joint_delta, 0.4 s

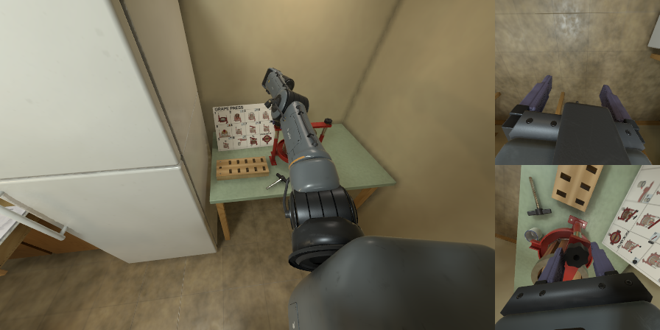R joints -17 102 -50 21 -72 66 165, 56 -895 1026, 0 1 -100, 69 -73 -1, 50. L joints -11 -4 -8 118 -16 -108 23, 350 159 773, 0 0 -100, 0 -100 0, 94. Torso joints 476. Base. Head -85 46. Camera 166 -80 1531, 5 -69 -72, -100 -8 0

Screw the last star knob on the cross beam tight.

R500502501502499499501500 E501500
